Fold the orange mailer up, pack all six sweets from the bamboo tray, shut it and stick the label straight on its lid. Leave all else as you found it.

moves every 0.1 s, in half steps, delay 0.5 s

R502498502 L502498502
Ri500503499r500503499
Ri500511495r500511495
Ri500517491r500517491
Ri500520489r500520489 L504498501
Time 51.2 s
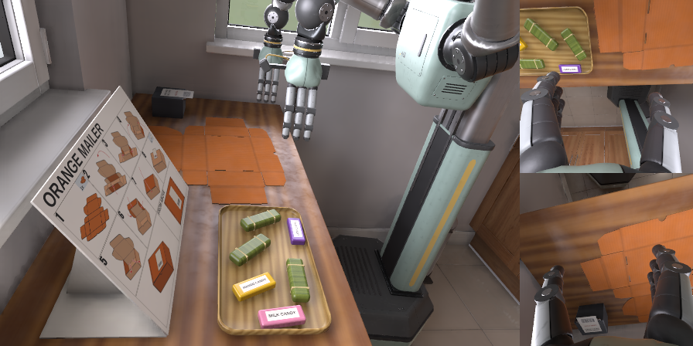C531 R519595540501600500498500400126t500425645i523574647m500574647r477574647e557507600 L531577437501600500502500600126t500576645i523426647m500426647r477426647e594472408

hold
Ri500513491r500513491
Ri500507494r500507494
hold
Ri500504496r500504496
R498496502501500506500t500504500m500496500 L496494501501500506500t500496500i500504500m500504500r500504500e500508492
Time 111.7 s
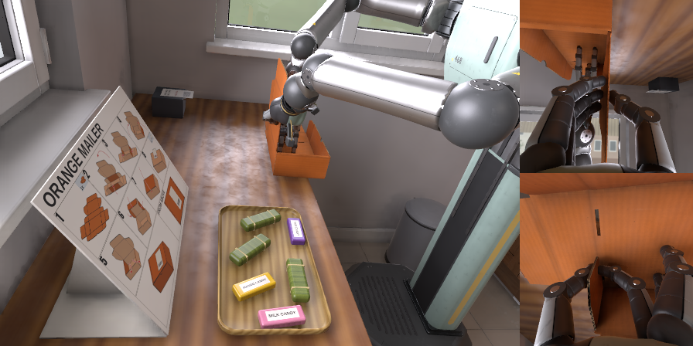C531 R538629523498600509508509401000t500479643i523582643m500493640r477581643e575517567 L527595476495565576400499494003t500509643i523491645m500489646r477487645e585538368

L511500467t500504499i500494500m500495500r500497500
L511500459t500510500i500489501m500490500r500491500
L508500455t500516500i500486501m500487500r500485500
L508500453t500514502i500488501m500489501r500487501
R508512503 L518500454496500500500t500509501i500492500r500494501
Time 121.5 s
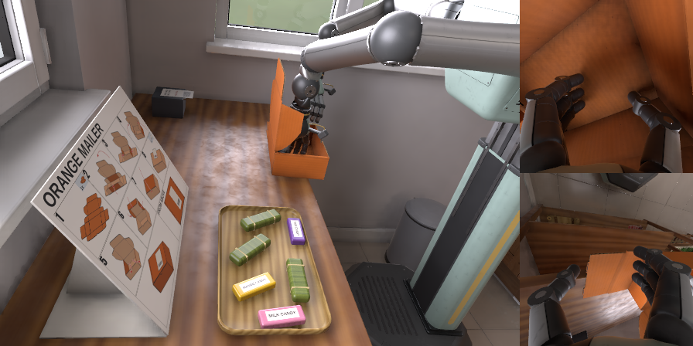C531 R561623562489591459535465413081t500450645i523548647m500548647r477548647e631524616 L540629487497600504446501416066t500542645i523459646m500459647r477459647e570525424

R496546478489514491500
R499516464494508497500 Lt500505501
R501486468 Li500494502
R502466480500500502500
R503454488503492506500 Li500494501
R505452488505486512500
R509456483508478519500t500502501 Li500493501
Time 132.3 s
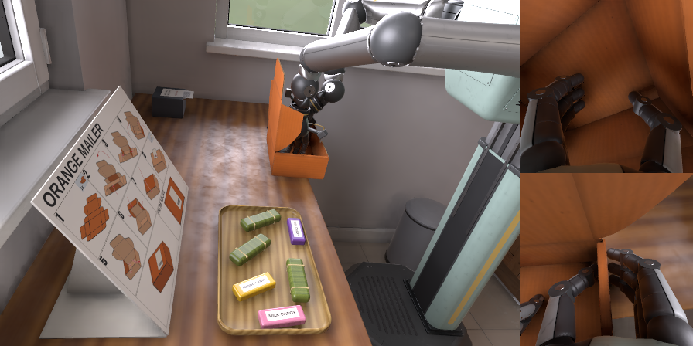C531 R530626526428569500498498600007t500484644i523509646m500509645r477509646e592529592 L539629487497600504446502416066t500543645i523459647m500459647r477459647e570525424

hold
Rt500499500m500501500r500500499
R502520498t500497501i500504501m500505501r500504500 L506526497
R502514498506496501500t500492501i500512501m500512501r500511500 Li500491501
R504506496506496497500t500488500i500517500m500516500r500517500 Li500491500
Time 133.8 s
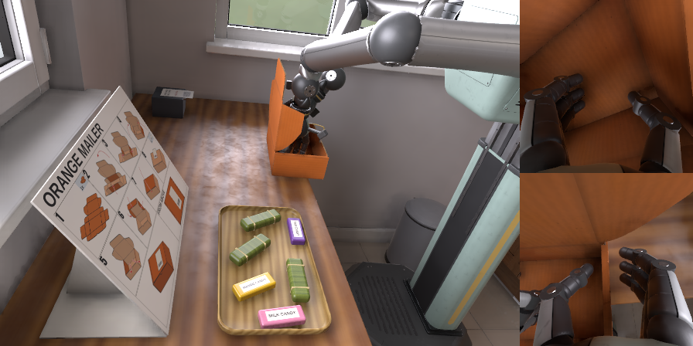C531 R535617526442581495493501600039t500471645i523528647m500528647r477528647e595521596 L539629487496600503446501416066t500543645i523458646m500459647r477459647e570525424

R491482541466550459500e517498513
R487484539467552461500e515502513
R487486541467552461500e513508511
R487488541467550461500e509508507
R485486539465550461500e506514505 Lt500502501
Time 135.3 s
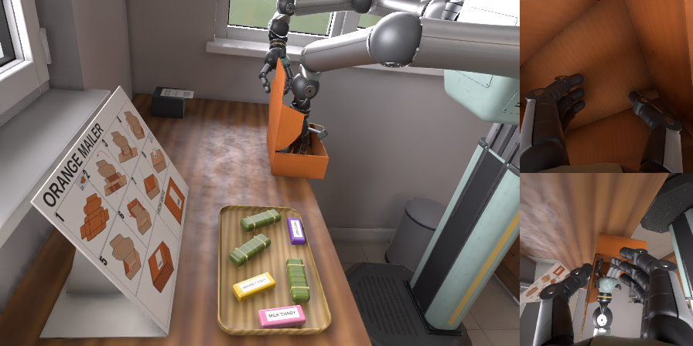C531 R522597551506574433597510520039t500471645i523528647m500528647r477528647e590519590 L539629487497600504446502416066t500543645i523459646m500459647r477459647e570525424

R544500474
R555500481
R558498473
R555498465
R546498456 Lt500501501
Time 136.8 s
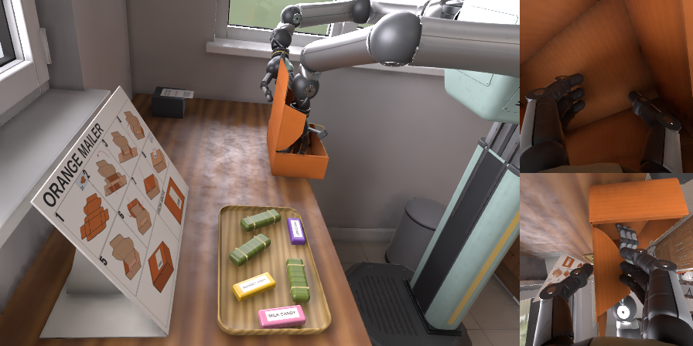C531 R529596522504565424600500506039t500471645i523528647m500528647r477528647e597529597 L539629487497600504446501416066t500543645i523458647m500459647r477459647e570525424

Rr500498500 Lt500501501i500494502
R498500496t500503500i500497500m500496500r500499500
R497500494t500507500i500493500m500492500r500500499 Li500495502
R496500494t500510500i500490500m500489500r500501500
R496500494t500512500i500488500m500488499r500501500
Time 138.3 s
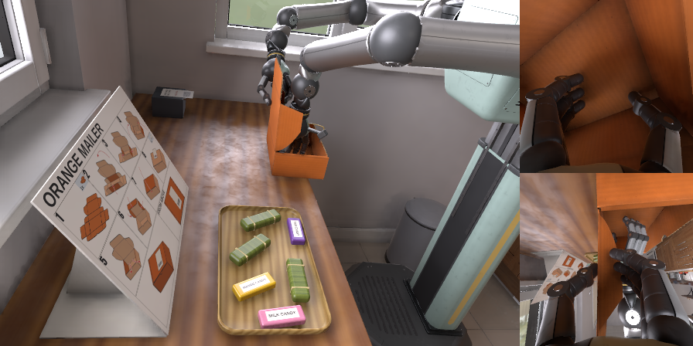C531 R525596517504565424600500506012t500487643i523511644m500516646r477525645e594529594 L539629487497600504446502416066t500543645i523459647m500459647r477459647e570525424

hold
Rt500514494m500486495
Rt500512495i500488495m500487495r500499500 Li500496502
R500498502t500506497i500494498m500493498
R503498508t500500499i500500499m500500499r500500499
R505500514i500501500r500501500
R506500520t500500499m500501499
R506500524t500500499i500501500m500501500r500502500
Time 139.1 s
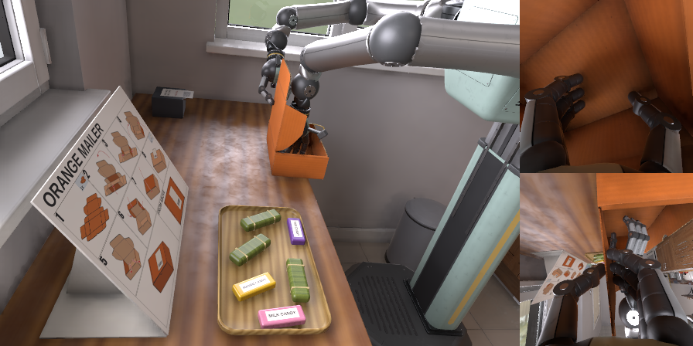C531 R525596517504565424600500505002t500492642i523509645m500512646r477516644e594529594 L539629487497600504446501416066t500543645i523458646m500459647r477459647e570525424

R506500526i500502500m500501500r500501500 Li500496502
R505500532t500497499i500506500m500505500r500504500
R503500540t500489500i500512501m500510500r500510501
R504500546t500482501i500515502m500513501r500517502 L506512497500502502500i500496502
R502500546t500481502i500516502m500514501r500517502 L504492500500504504500
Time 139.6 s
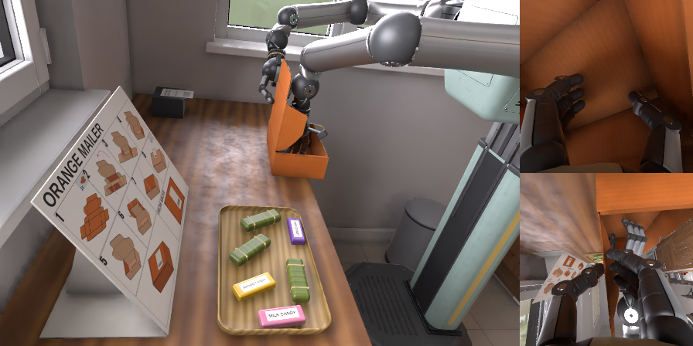C531 R526596521504565424600500505007t500488643i523510645m500513646r477519644e596529596 L539629487497600504446501416066t500543645i523459646m500459647r477459647e570525424

R514498547504500500500i500512501m500511501 L505480512497514510500
R536494549514500501500i500508500m500507500r500504500 L506476528493528517500i500499500
R556488545528500502500 L511482537490538521500t500499500i500503499
R568486540544502500500r500498500 L509486539490540521500i500503498
R564486521552508500500r500497500 L503490538490536521500t500499499
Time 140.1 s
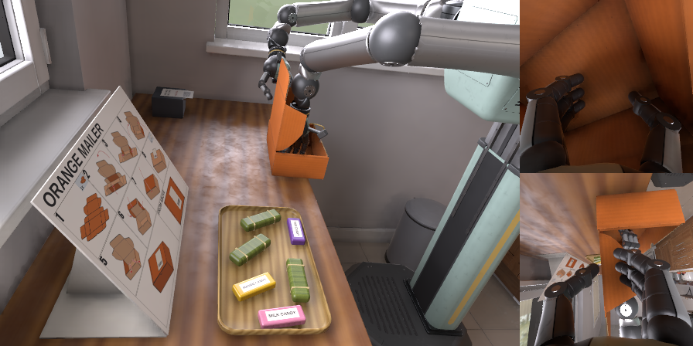C531 R526597533504565424600500505033t500474644i523524647m500525647r477534646e598527598 L539628487497600504445501416067t500543645i523457648m500459647r477459647e569524424

R548488494554516495500 L493492535492530521500i500501499e512486549
R534486471554524493500r500497500e474462480 L476496528495520516500e510492543
R524484456552532494500r500497500e448448458 L451496512497506512500e508514527
R522486448549534492500r500497500e430432438 L436498499e503528512
R519486446549536492500e416416409 L429500492500496502500
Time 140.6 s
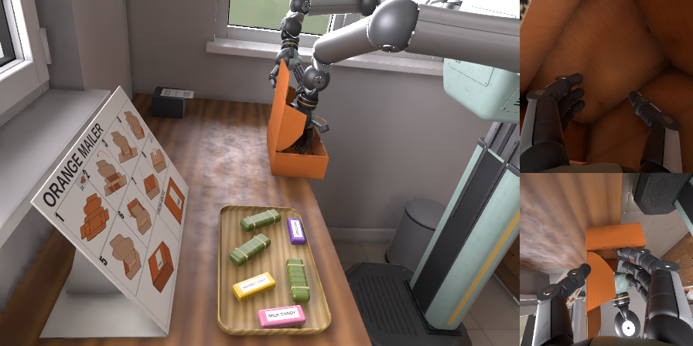C531 R540594545501584446600500502047t500467645i523532647m500532647r477537646e609520607 L540624497480598499423483438066t500543645i523459647m500459647r477459647e571519434

R515488459540528495500e430430414 L425500488
R508492481520514498500r500499500e466466453 L423498489502496502500
L449486494502496498500
L496468500501498492500
L530444503501500488500
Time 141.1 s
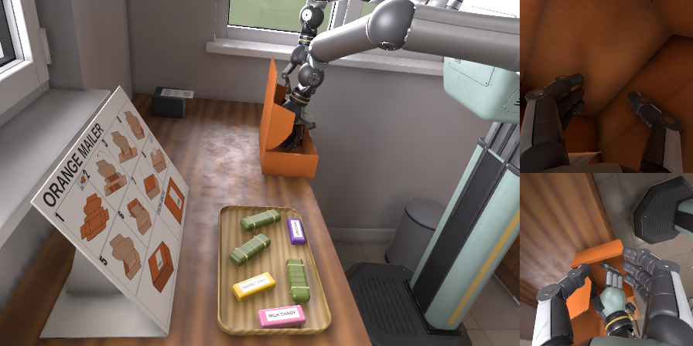C531 R547591535499600492596499473047t500467645i523532647m500532647r477533646e596504594 L526624500471596497421475445066t500542645i523459647m500459647r477459647e573521441

L546420500501500488500
R501498494 L553412481501504488500e493432460
L556420449501508490500e488428427
L555444419499514492500
L553470397499518492500
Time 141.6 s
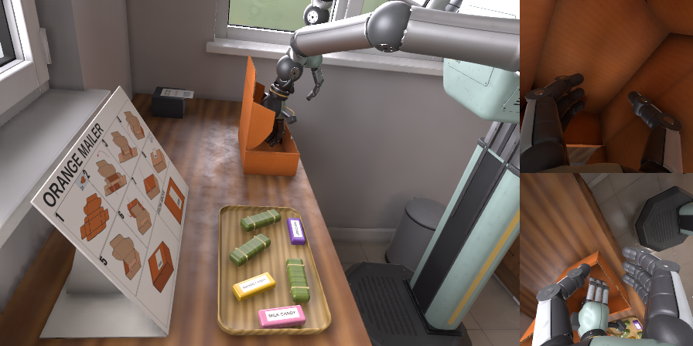C531 R547591534500600500594500467047t500467645i523532647m500532647r477533646e592499588 L519615500478597498420480443066t500542645i523459647m500459647r477459647e574519444

L554486385497520492500
L552492385497520492500
L552492385497520492500
L552492385499520492500e523482390
L552492383499522492500
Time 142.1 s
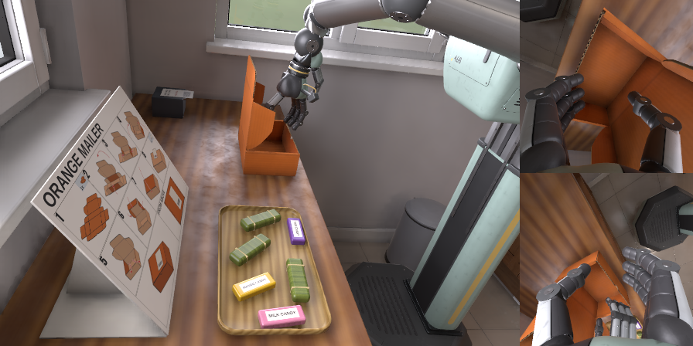C531 R547591533500600500594500467047t500467645i523532647m500532647r477532646e592499588 L532600484484599500414486451066t500542645i523459647m500459647r477459647e571503421

L552492383497522494500
L551492387497520494500
L552492383497520492500
L552492385497520492500e560496406
L553492387497520494500e569496410
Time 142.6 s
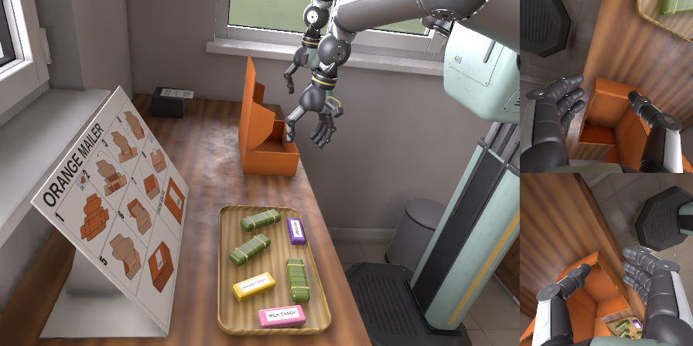C531 R547591533500600500594500467047t500467645i523532647m500532647r477532646e592499588 L546598453491600501405491469066t500542645i523459647m500459647r477459647e577498388

L552492385497520494500e576504409
L551492387497520492500e579510417
L541494412497516494500e565512438
L521496460e530506473
L505498494
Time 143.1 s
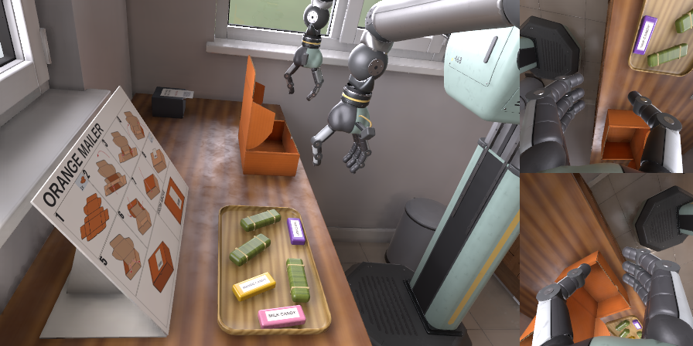C531 R547591533500600500594500467047t500467645i523532647m500532647r477532646e592499588 L560596422496600501401496488066t500542645i523459647m500459647r477459647e593496360

hold
hold
L502498500500500500500
hold
R506496499
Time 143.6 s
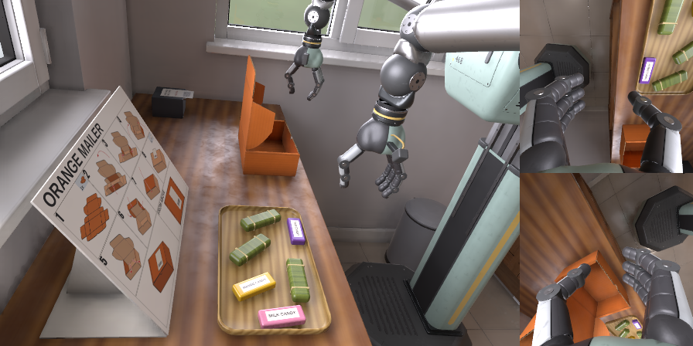C531 R547590533500600501594501467047t500467645i523532647m500532647r477532646e592499588 L568594404499600500400499499066t500542645i523459647m500459647r477459647e607498347

R506498499
hold
hold
hold
B501500499
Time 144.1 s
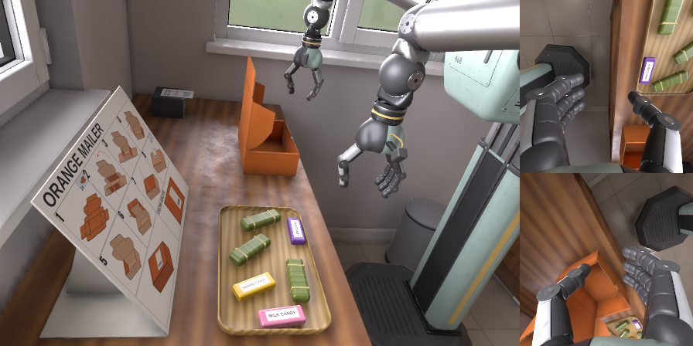C531 R548590533500600501594500467047t500467645i523532647m500532647r477532646e592499588 L568594404500600500400500499066t500542645i523459647m500459647r477459647e607498347

B508498493
B520494484
B531490476
B535488473
B531490476
B519494485
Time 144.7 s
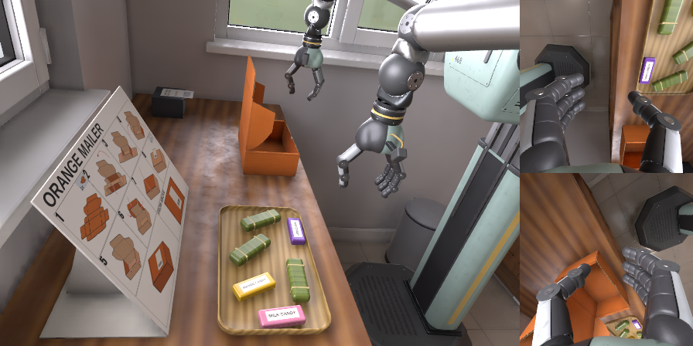C531 R548590533500600501594501467047t500467645i523532647m500532647r477532646e592499589 L568594405500600500400500499066t500542645i523459647m500459647r477459647e604498348

hold
hold
hold
hold
hold
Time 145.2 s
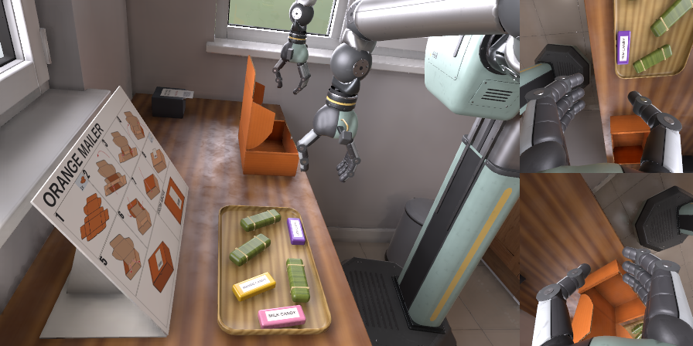C531 R536592550501600500591499459047t500467645i523532647m500532647r477532646e586499601 L545595420501600500400501508066t500542645i523459647m500459647r477459647e579498359

hold
hold
hold
hold
hold
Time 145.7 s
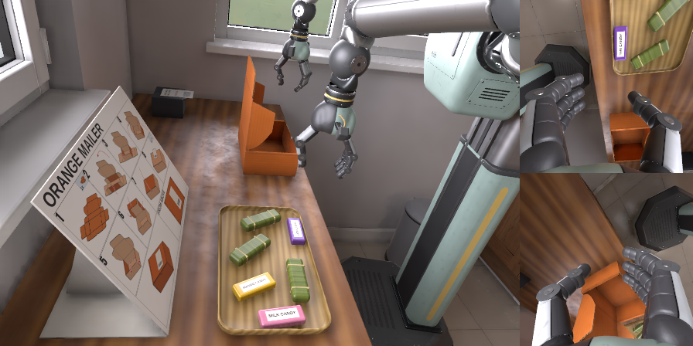C531 R538590549499600501591501458047t500467645i523532647m500532647r477532646e586499600 L547594420499600500400499508066t500542645i523459647m500459647r477459647e579498359

L495510472500498500500t500497500i500503500m500503500r500503500
L488520443500496500500t500495500i500505500m500505500r500505500
L486530419500494500500
L485534407500492500500t500495500i500505500m500505500r500505500
L485538403500492500500t500495500i500505500m500505500r500505500e541528466
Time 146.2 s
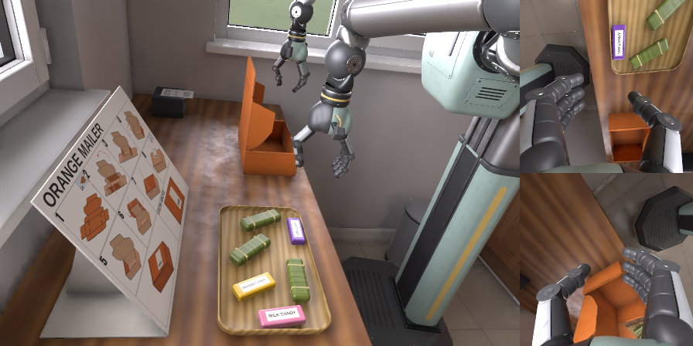C531 R538590550500600501591501458047t500467645i523532647m500532647r477532646e587499601 L546594420500600500400500508066t500542645i523459647m500459647r477459647e579498359

L483538406498492500500t500499500i500501500m500501500r500501500
L481536408498494502500t500492499i500504499m500504499r500504499
L481536408500494502500t500499500i500501500m500501500r500501500
L484536409498492500500t500496500i500502500m500502500r500503500
L487534415498494500500t500489498i500507499m500507499r500507499
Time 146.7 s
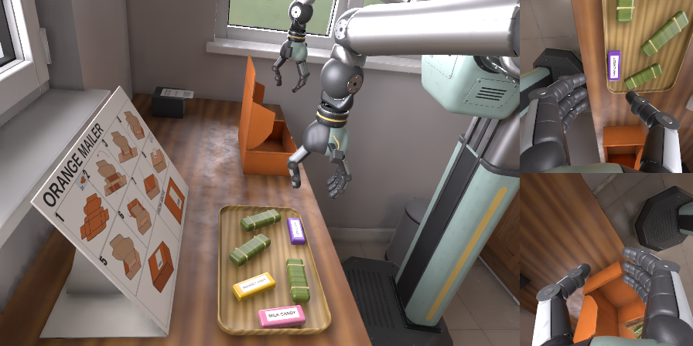C531 R537591550500600501591500458047t500467645i523532647m500532647r477532646e587499601 L542602401500600501400500503056t500538645i523464647m500464647r477464647e590506349

L488532435498496500500t500498500i500501500m500501500r500501500
L492528457t500502500e500518498
L498516478t500505501e500516498
Lt500504501
hold
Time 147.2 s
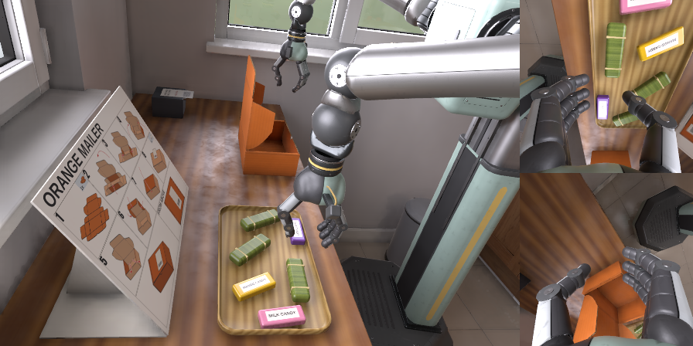C531 R537591550500600501591500458047t500467645i523532647m500532647r477532646e586499601 L537613376500600500400500497048t500533644i523467646m500467646r477468646e597513344

hold
hold
hold
L501498504
L501498506
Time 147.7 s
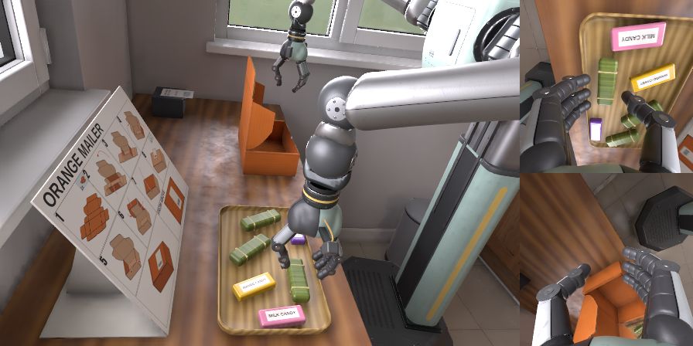C531 R537591549500600501591500458047t500467645i523532647m500532647r477532646e586499601 L535618367500600500400500495047t500533645i523468646m500468646r477469646e598516343

hold
hold
hold
L500510502
L498524502500502500500
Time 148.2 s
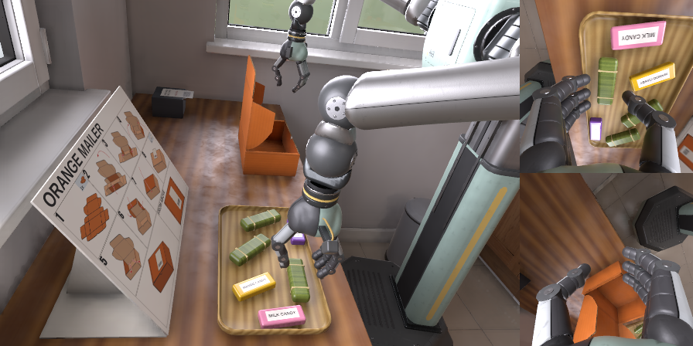C531 R537591549500600501591500458047t500467645i523532647m500532647r477532646e586499601 L535618368500600500400500495047t500533645i523468646m500468646r477469646e598516343

L498534502e487518504
L500536502
L502536502
L502532502500500502500
L504520501
hold
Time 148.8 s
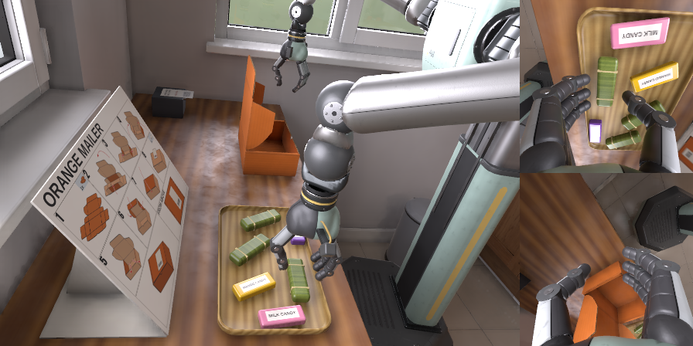C531 R537591550500600501591500458047t500467645i523532647m500532647r477532646e586499601 L535621368501600500400501496047t500533645i523468646m500468646r477469646e596518344

Lr500498501
hold
Lt500498500i500501501m500501501r500500501
L504498499t500495500i500504501m500504501r500504501
L504494499
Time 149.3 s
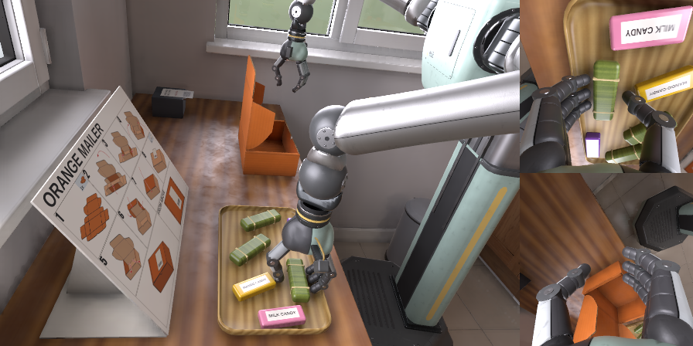C531 R538590550500600501591501458047t500467645i523532647m500532647r477532646e586499601 L535629368500600500400500496047t500533645i523468646m500469646r477470646e595520345

L502494500t500495500i500505500m500505500r500505500
Lt500495500i500506500m500506500r500506500
Lt500495500i500506500m500506500r500506500
Lt500495500i500505500m500506500r500506500
Lt500495500i500506500m500506500r500506500
Lt500499499i500501499m500501499r500502499
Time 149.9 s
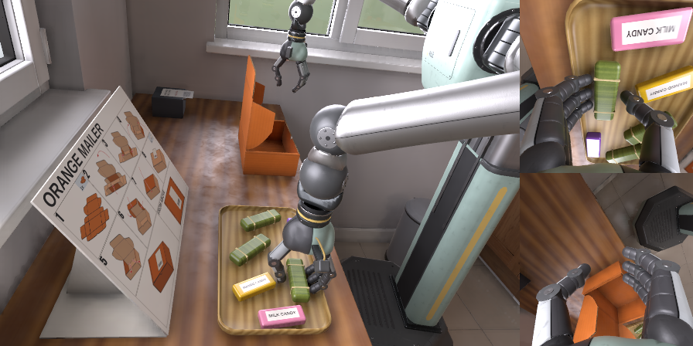C531 R537591549500600501591500458047t500467645i523532647m500532647r477532646e586500601 L535628368500600500400500496039t500529645i523472647m500472647r477473647e595520344

Lt500494498i500503499m500503499r500503499
Lt500488496i500505498m500505498r500505498
Lt500485495i500507498m500507498r500507498
Lt500486496
L503494504r500508498
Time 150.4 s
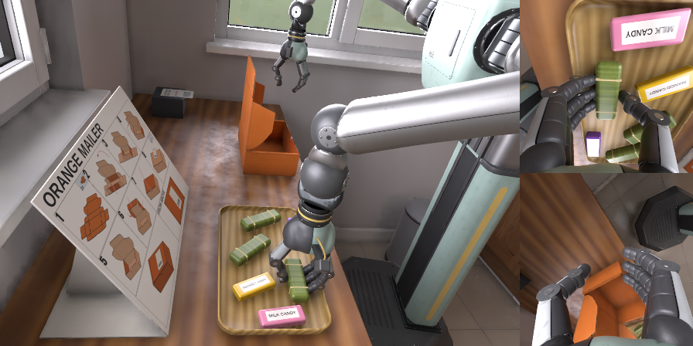C531 R537591550500600501591500458047t500467645i523532647m500532647r477532646e586499601 L535628368500600500400500496031t500526646i523477647m500478647r477478648e595520344

L503478506
L502458514500498500500
L505440540502490500500
L508434566502478498500
L510442592503468495500
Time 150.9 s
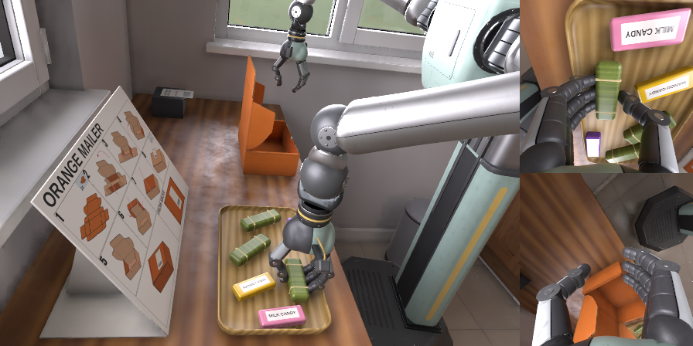C531 R537591550500600501591500458047t500467645i523532647m500532647r477532646e586499601 L535628368500600500400500496029t500525645i523477647m500478647r477478647e595520344

L511458608505460495500
L513474616505460495500
L513482618503464495500
L513484620503466495500e438486542
L513486616506468497500e440486549
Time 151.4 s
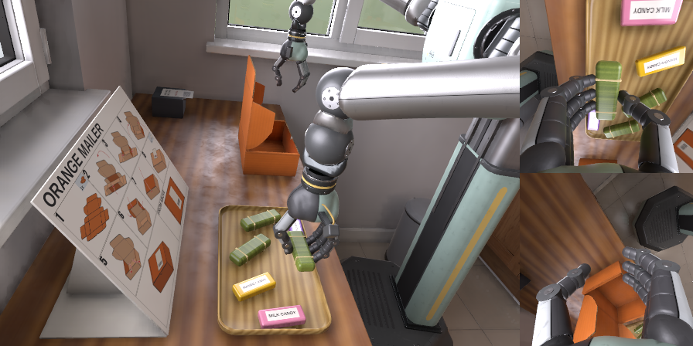C531 R537590550500600501591501458047t500467645i523532647m500532647r477532646e586499601 L536613385501600502403502477029t500525645i523477647m500478647r477479647e594517345

L511486616506468497500
L513484616506468497500
L513482616506470497500
L513484618506470497500
L513484616504468497500e442494573
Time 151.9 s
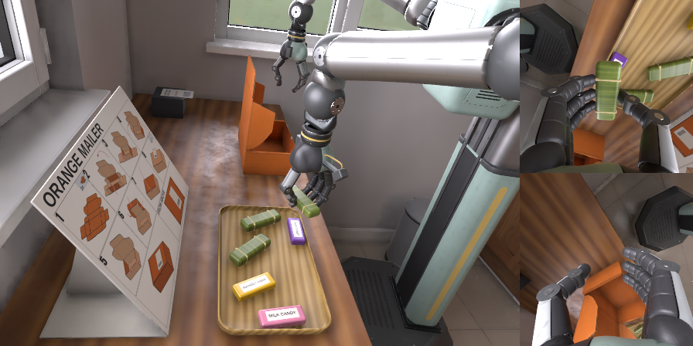C531 R537591550500600501591500458047t500467645i523532647m500532647r477532646e586500601 L539609414503600506414505449029t500525645i523477647m500478647r477479647e580514355

L511482618503468495500e444478583
L509482618505468495500e451472588
L506482613506468497500e459486589
L500480614506464497500e463496588
L490484612506460497500
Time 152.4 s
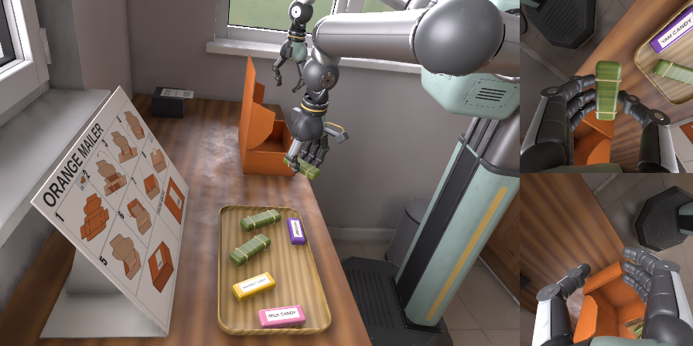C531 R537591550500600501591500458047t500467645i523532647m500532647r477532646e586499601 L541605446503599510433510426029t500525645i523477647m500478647r477479647e564513372

L473484610505454495500
L459488601505450495500
L441502592507444495500
L433522577508442497500
L442554561506460499500
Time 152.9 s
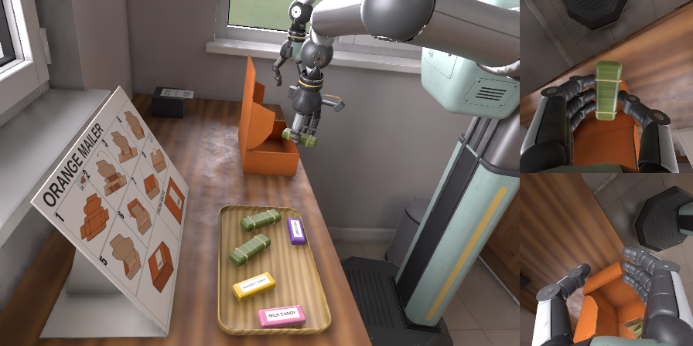C531 R537591550500600501591500458047t500467645i523532647m500532647r477532646e587499601 L541601478502599515462515409029t500525645i523477647m500478647r477479647e552509398

L458582550504482499500e495552564
L474590535e498554555
L486580523e501550540
L494564513e505538526
L499542504
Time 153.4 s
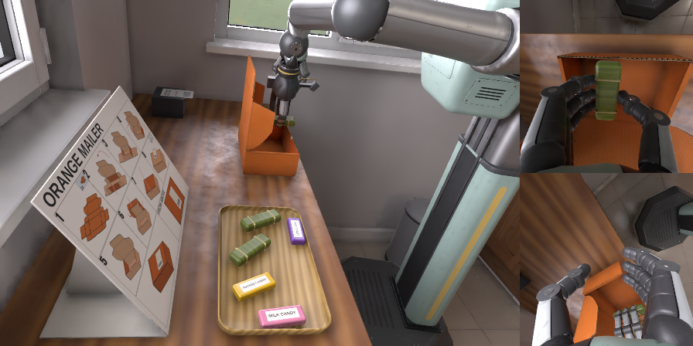C531 R537591550500600500591500458047t500467645i523532647m500532647r477532646e587499601 L526605502499598520508520402029t500525645i523477647m500478647r477479647e547517419

L500526502
L500520502500498502500
L500510500
hold
hold
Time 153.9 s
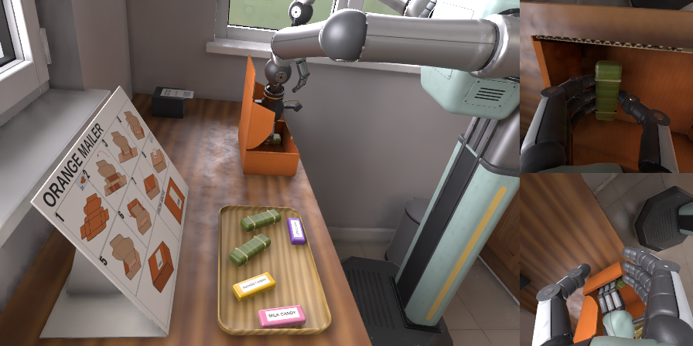C531 R537591550500600500591500458047t500467645i523532647m500532647r477532646e587499601 L522625510499598520510520403029t500525645i523477647m500478647r477479647e548528430

hold
Lt500494499i500504499m500504499r500504499
L502496498t500501500i500501500m500501500r500501500
Li500499500m500499500r500499500
hold
L504496497t500500499i500498500m500498500r500498500
L504492497t500501500
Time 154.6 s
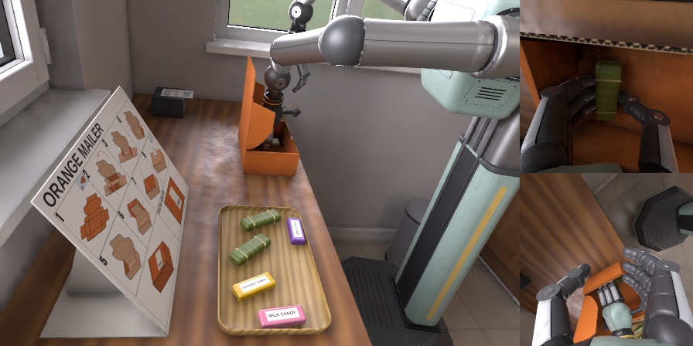C531 R537591550500600500591500458047t500467645i523532647m500532647r477532646e587499601 L521628510498598520511521403029t500525645i523477647m500478647r477478647e548530431

L504472491t500505500i500495500m500495500r500495500
L509450482t500509500i500493500m500492500r500491499
L520428464500498500500t500507500
L535418447498494498500t500504500r500495499
L550426430495490497500r500498500e502456431
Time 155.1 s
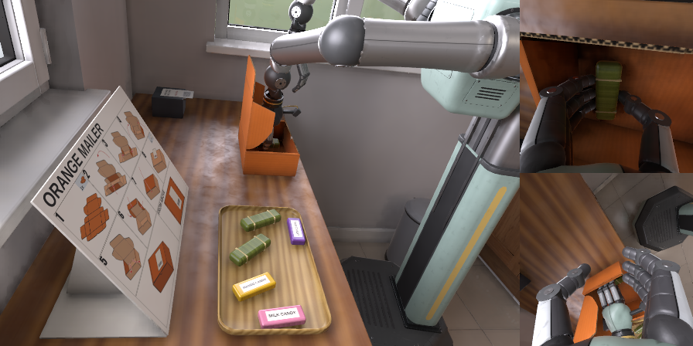C531 R537591550500600500591500458047t500467645i523532647m500532647r477532646e587499601 L521627510498598520511521403033t500527645i523475647m500476647r477477647e548529430

L559444420493488497500e506462430
L564458415493488497500e511462425
L561470410493486497500e516456430
L553482397493486495500e522468419
L534488394493486495500e525482414
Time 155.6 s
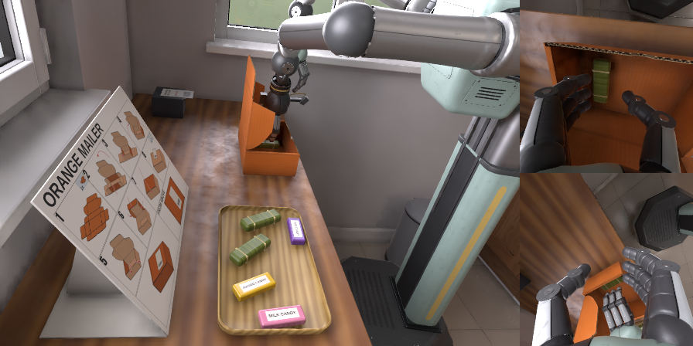C531 R537591550500600500591500458047t500467645i523532647m500532647r477532646e587500601 L527611501497598519514520403048t500534645i523469647m500468647r477468646e548519416

L512500388493484495500
L488508388493484497500e533490423
L473518393493486497500e532484439
L461520395493486497500e531492446
L457520398493486497500
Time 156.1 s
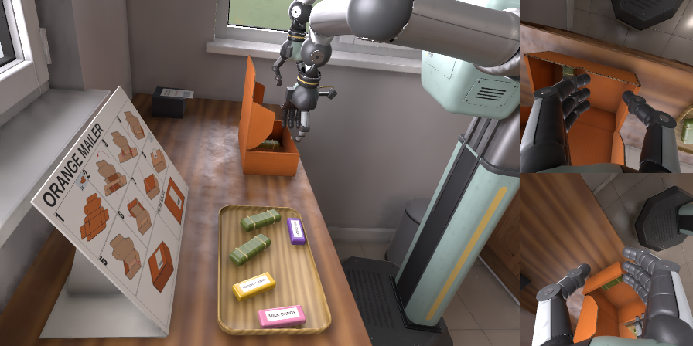C531 R537591550500600500591500458047t500467645i523532647m500532647r477532646e587500601 L542602476497599514526514405048t500534645i523468647m500468647r477468647e553510394

L453520397491486497500
L453520397491486497500
L451520399494486499500
L454522405494486499500e515508479
L455526410494486499500e508506488
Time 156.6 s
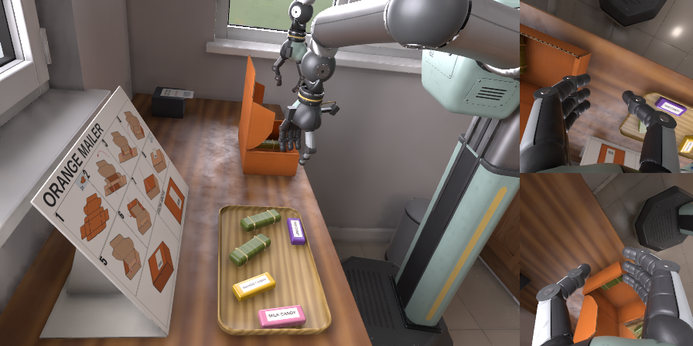C531 R537591550500600500591500458047t500467645i523532647m500532647r477532646e587499601 L536606447498600508540508409048t500534645i523468647m500468647r477468647e562509375

L465530431
L480530455
L490518477
L499504492
hold
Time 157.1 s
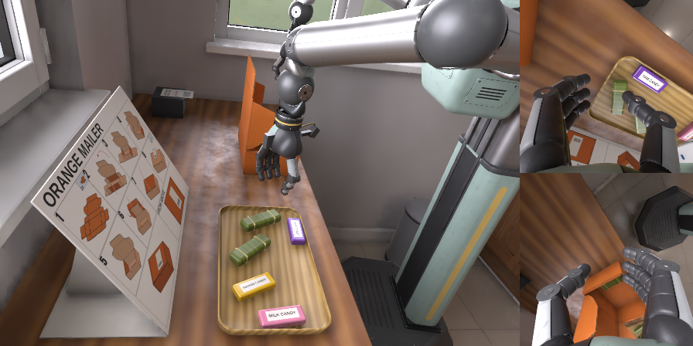C531 R537590550500600501591501458047t500467645i523532647m500532647r477532646e587499601 L523612419500600501552501415048t500534645i523468647m500468647r477468647e568512367

hold
L499512504498500500500
L497526505498502500500
L498530502
L502532502
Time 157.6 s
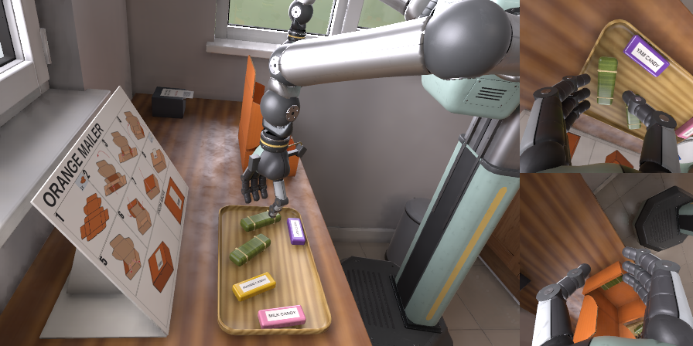C531 R537591550500600501591500458047t500467645i523532647m500532647r477532646e587499601 L518618411500600501554501416048t500534645i523468647m500468647r477468647e568514366

L502530500
L504528499
L502516502
hold
hold
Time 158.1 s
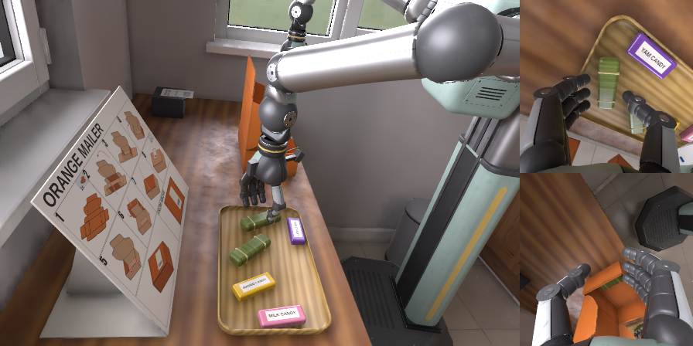C531 R537591550500600501591500458047t500467645i523532647m500532647r477532646e586499601 L517623411500600500553500415048t500534645i523468647m500468647r477468647e566517368

Li500498500
Lt500499500i500501500m500503499r500502500
L502498500t500495500i500505500m500506499r500505500
Lr500505500
Li500505500m500505500r500505500
Lt500495500i500505500m500504500r500505500
